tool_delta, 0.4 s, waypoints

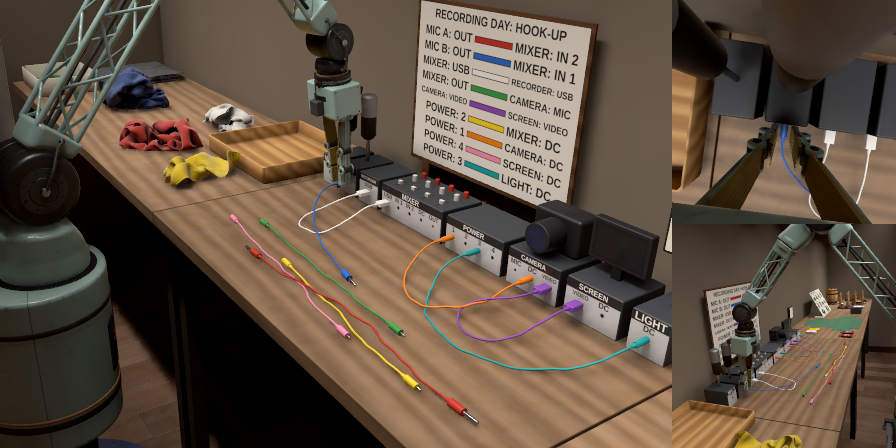R 18 626 1766, 9 99 6, 55 0 -84, 25. Base. Camera 686, 0 40 92, 100 -1 0

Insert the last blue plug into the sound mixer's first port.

R472537457498501522500 B500500500
